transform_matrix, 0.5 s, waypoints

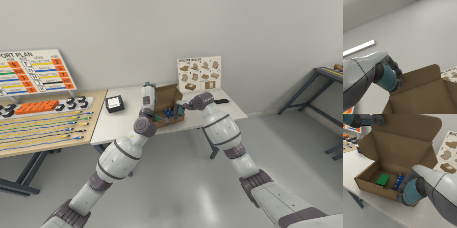R 708 -103 915, -8 36 -93, 97 24 2, 0, tips 20 48 153, 26 64 154, 6 66 153. L 756 27 1110, 94 -14 -32, -34 -10 -94, 0, tips 22 -49 152, 30 -69 155, 5 -65 154. Base. Head -7 45. Camera 173 -10 1483, 70 -9 -71, -12 -99 0
right matrix: -0.230 0.970 -0.076 0.708 0.899 0.242 0.365 -0.103 0.372 0.016 -0.928 0.915; gripper: 0.000; thumb: 0.020 0.048 0.153; index: 0.026 0.064 0.154; middle: 0.006 0.066 0.153
left matrix: -0.100 -0.337 0.936 0.756 -0.985 -0.097 -0.140 0.027 0.138 -0.937 -0.322 1.110; gripper: 0.000; thumb: 0.022 -0.049 0.152; index: 0.030 -0.069 0.155; middle: 0.005 -0.065 0.154
base: 0.000 0.000 0.000
head: -0.121 0.786

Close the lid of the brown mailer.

right matrix: -0.227 0.970 -0.084 0.708 0.901 0.242 0.360 -0.103 0.370 0.006 -0.929 0.905; thumb: 0.025 0.078 0.140; index: 0.029 0.044 0.145; middle: 0.007 0.057 0.149
left matrix: -0.113 -0.237 0.965 0.760 -0.989 -0.069 -0.132 0.029 0.098 -0.969 -0.227 1.093; thumb: 0.025 -0.076 0.141; index: 0.029 -0.048 0.145; middle: 0.006 -0.056 0.150
